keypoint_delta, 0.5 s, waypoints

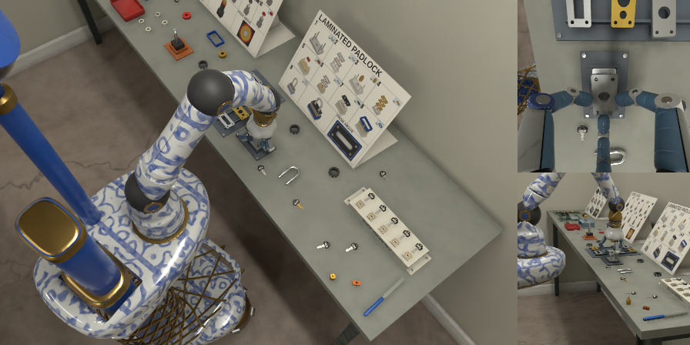R -6 1247 818, -11 98 16, 99 9 11, 32, tips 0 -25 133, 22 13 133, -19 11 131. Base. Camera 1285, 0 87 49, 100 0 0

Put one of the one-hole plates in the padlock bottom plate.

R490494516539509471505501466t500504498i495496497m504498499 B500500500
